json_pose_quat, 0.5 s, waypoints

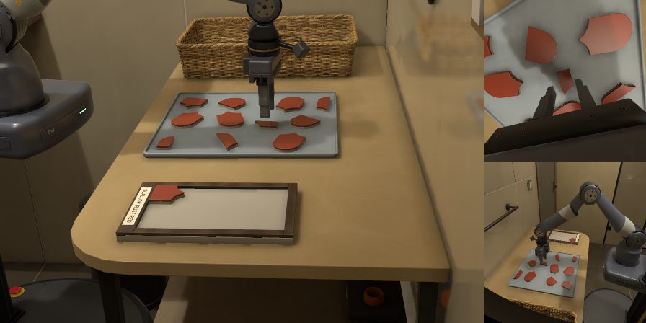R 563 195 850, 0 1 -100, 9 -100 -1, 39. Base. Camera 971 -1103 1355, -31 85 -42, 95 32 -5
{"arm": {"position": [0.563, 0.195, 0.850], "rotation": [0.003, -0.999, -0.046, 0.001], "gripper": 0.039}, "base": [0.000, 0.000, 0.000]}

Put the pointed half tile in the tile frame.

{"arm": {"position": [0.565, 0.192, 0.825], "rotation": [-0.001, -0.999, -0.046, -0.001]}}
